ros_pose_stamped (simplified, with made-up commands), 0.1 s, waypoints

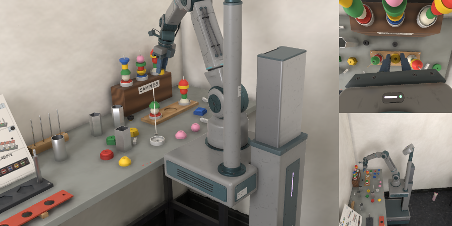R 583 -172 198, 26 4 -97, 18 -98 0, 27. Base. Camera -842 1127 789, 67 -63 -39, -70 -71 -5
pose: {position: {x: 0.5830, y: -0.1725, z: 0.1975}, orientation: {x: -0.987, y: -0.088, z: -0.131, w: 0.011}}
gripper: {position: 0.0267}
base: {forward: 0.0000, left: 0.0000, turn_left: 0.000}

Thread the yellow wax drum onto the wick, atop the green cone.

pose: {position: {x: 0.5608, y: -0.0808, z: 0.2075}, orientation: {x: -0.981, y: -0.139, z: -0.131, w: 0.015}}
gripper: {position: 0.0000}
base: {forward: 0.0002, left: 0.0000, turn_left: 0.000}
